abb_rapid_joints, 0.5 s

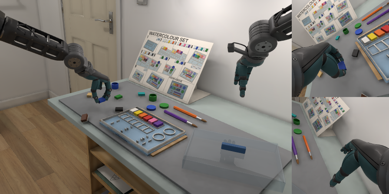R joints 3 84 -66 130 -14 -42 91, 286 -309 179, -1 0 -100, 99 14 -1, 96, tips 15 -12 123, 21 106 124, 4 106 125, -13 107 122. L joints -31 45 -31 112 -9 -30 40, 252 219 63, 0 1 -100, -93 37 0, 27, tips 15 -26 124, 24 -68 125, 6 -68 125, -10 -41 58. Torso joints 556. Base. Camera -618 -257 507, 87 28 -41, 32 -95 3
T_ROB_R: MoveAbsJ [3.0,84.0,-65.8,130.4,-13.7,-41.6,90.7], vmax, fine, tool0;
T_ROB_R: g_MoveTo 96.0;
T_ROB_R: Set_thumb [15.0,-12.0,123.1];
T_ROB_R: Set_index [21.1,105.6,124.2];
T_ROB_R: Set_middle [4.0,106.3,125.3];
T_ROB_R: Set_ring [-12.5,106.7,121.6];
T_ROB_L: MoveAbsJ [-31.2,44.9,-30.6,112.2,-9.4,-29.7,40.0], vmax, fine, tool0;
T_ROB_L: g_MoveTo 27.3;
T_ROB_L: Set_thumb [15.1,-25.6,124.3];
T_ROB_L: Set_index [23.9,-67.6,125.4];
T_ROB_L: Set_middle [6.4,-68.3,124.5];
T_ROB_L: Set_ring [-9.9,-41.3,57.8];
Set_torso [555.8];
Set_base [0.0,0.0,0.0];

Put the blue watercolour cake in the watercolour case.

T_ROB_R: MoveAbsJ [3.0,84.0,-65.8,130.3,-13.8,-41.6,90.8], vmax, fine, tool0;
T_ROB_L: MoveAbsJ [-28.3,34.5,-40.4,111.8,-17.2,-35.5,34.9], vmax, fine, tool0;
T_ROB_L: g_MoveTo 12.4;
T_ROB_L: Set_thumb [15.9,-39.5,121.0];
T_ROB_L: Set_index [22.9,-60.2,123.4];
T_ROB_L: Set_middle [6.1,-62.8,122.6];
T_ROB_L: Set_ring [-9.9,-41.7,56.8];
Set_base [0.0,0.1,0.0];
